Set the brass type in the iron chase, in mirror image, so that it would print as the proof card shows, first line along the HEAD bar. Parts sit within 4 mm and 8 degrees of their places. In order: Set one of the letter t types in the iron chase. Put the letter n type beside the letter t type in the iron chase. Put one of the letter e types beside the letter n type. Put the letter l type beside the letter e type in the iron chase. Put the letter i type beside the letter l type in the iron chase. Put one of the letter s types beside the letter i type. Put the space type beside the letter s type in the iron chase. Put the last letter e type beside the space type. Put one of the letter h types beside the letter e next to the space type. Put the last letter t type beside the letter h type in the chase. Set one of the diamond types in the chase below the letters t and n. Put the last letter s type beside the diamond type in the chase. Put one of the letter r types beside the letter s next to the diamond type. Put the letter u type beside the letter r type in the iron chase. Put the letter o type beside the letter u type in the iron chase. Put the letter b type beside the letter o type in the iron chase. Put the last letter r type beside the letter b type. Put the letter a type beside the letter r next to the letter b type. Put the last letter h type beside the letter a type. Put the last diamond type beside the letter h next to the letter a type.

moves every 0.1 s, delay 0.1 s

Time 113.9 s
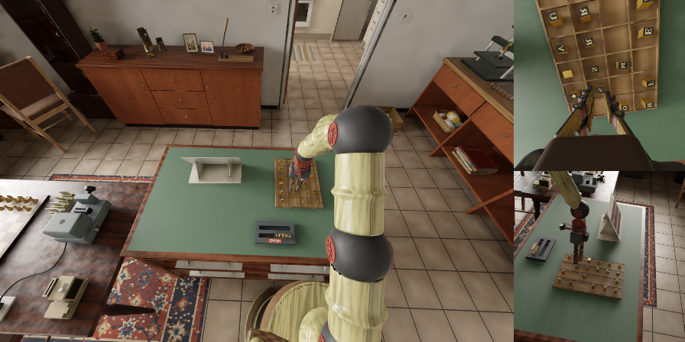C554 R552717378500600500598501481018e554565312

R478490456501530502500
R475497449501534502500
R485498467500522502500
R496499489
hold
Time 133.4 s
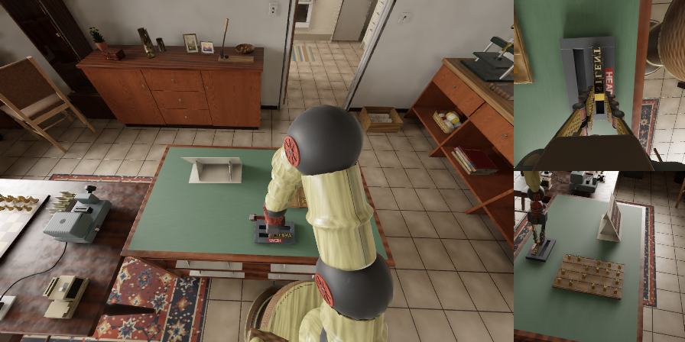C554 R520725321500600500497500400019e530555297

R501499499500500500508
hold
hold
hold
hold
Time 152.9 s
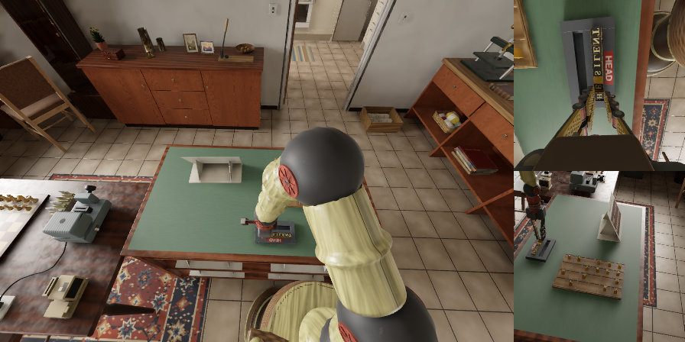C554 R512723321500600509497509400019e526555288

R502504502491500500500
R501502501494500501500
hold
hold
hold
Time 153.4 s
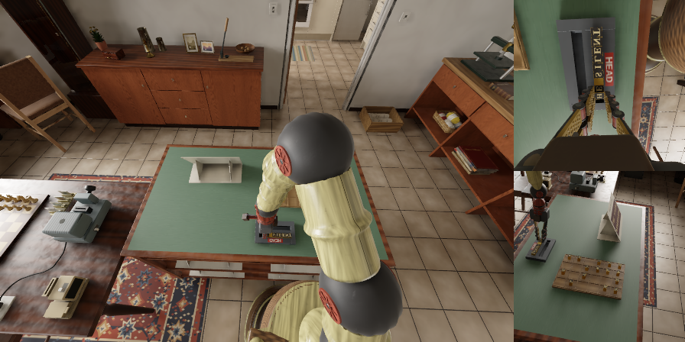C554 R513725321500600500497500400019e526556293

hold
R501499500500500499510
R501499499500500500507
hold
hold
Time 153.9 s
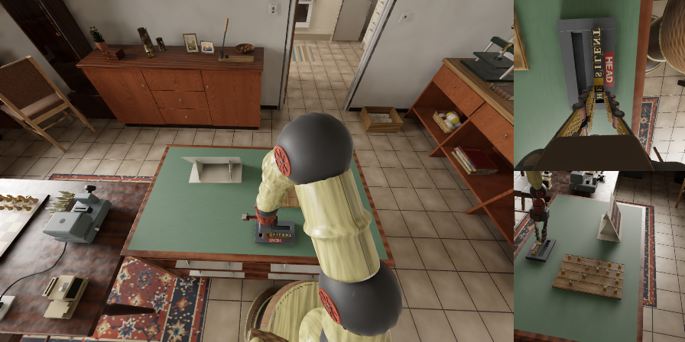C554 R513725322500600500497500400024e526556294

hold
hold
hold
hold
R501490500500500500505
R501482503500499500500
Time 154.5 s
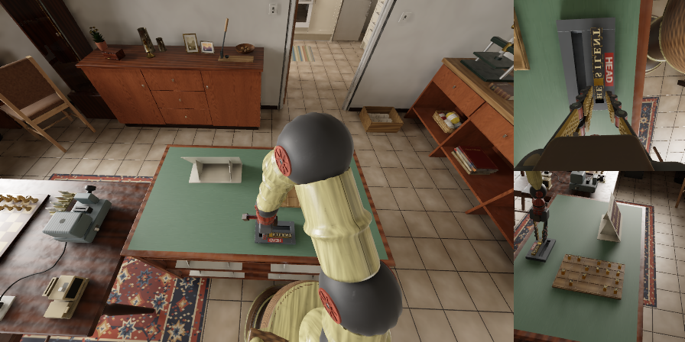C554 R513725321500600500497500400027e527555293

R504479515500494500500
R509482528500488500500
R513489547500481500500
R516496560500476500500
R517500566500474499500
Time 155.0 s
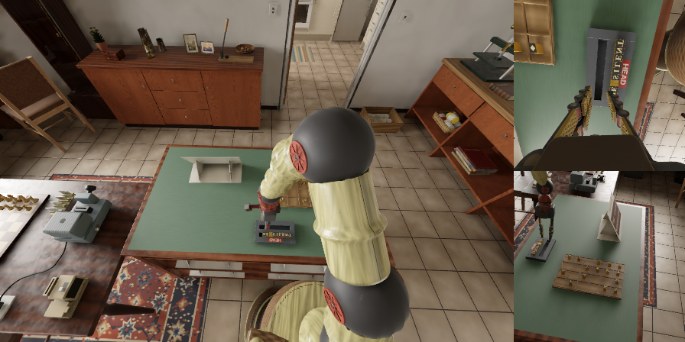C554 R516717338500600500519500402032e533555297

R517500566500473499500
R517499565501473500500
R518499565501473500500
R518499566501473500500
R518499566501473500500
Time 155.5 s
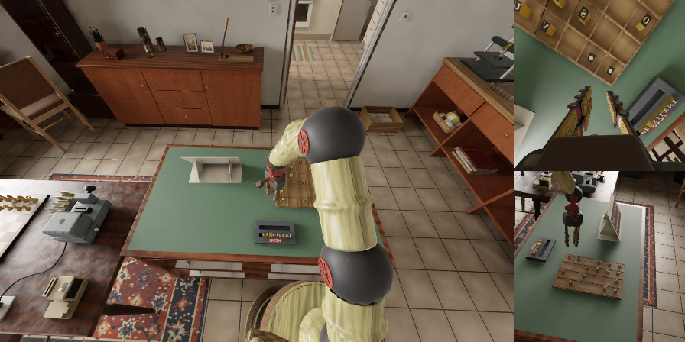C554 R525717374500600499564499424032e539568312

R517499566502473500500
R517500566502473500500
R517500566502473500500
R518500566501473500500
R517500564501473500500
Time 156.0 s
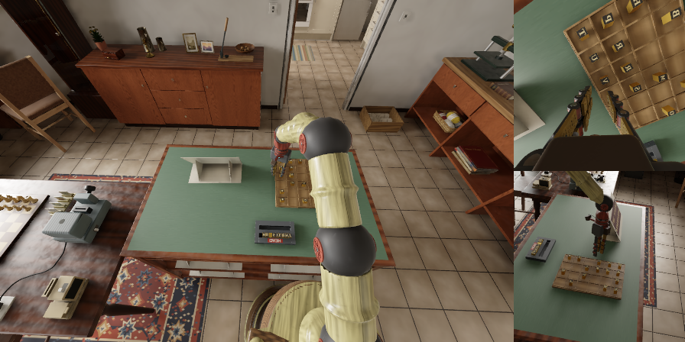C554 R534718410500600499594500465032e545589327

R516501559502475500500
R512503544502482500500
R507504527502489500500
R503503511502495500500
R501500501502498500500
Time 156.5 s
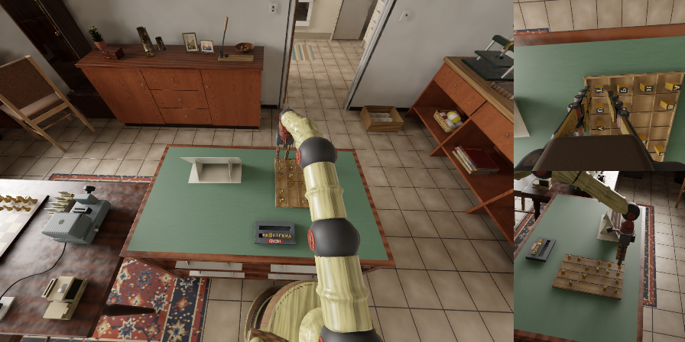C554 R540720433500600499600500499032e547611336

R500499498
hold
hold
hold
R500504498
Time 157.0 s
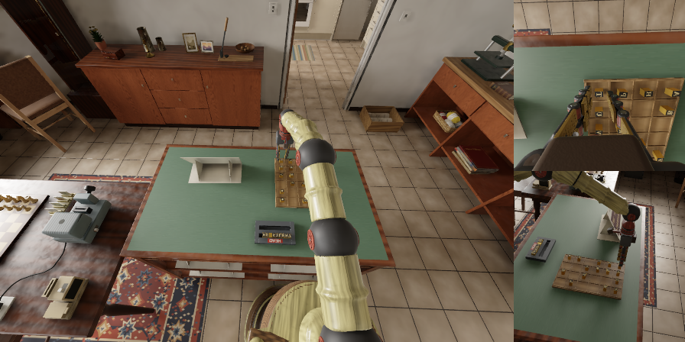C554 R540720434500600500600500499032e547611336

R500509497
R501510497
R501507498
hold
hold
